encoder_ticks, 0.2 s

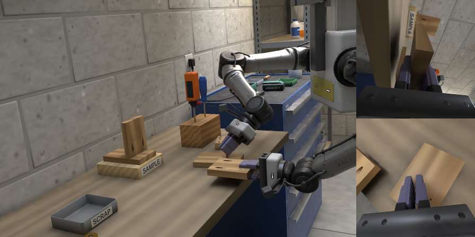R joints 93 -10 -111 95 -141 73 105, 486 203 53, 73 24 -64, 31 -95 0, 6. L joints 32 86 -73 118 81 34 -103, 453 378 45, 87 -49 0, 0 0 100, 19. Torso joints 397. Base. Camera 623 1465 471, 1 -97 -23, -100 1 -10
3109,1932,784,3126,439,2881,3241,6,2417,3029,1218,3387,2973,2439,871,19,397,0,0,2048

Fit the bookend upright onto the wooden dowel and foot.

3107,1931,782,3125,436,2881,3243,21,2422,3034,1221,3385,2935,2432,892,0,397,0,0,2048
